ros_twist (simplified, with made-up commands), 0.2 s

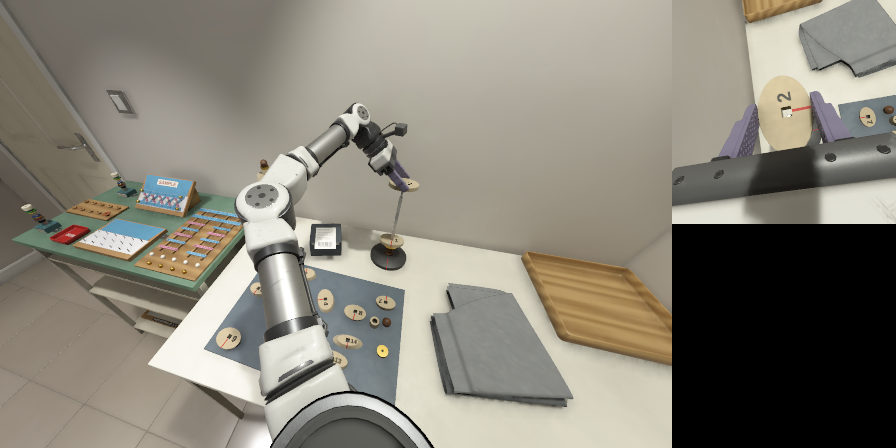R 861 -95 327, -8 -70 -71, -99 12 0, 57. Base. Head 9 40. Camera 254 13 657, 75 12 -65, 15 -99 0

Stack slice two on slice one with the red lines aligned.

twist: {linear: {x: 0.002, y: 0.000, z: -0.040}, angular: {x: 0.00, y: 0.00, z: 0.00}}
gripper: {position: 0.048}
cmd_vel: {linear: {x: 0.000, y: 0.000}, angular: {z: 0.00}}
head: {pan: 0.00, tilt: 0.00}
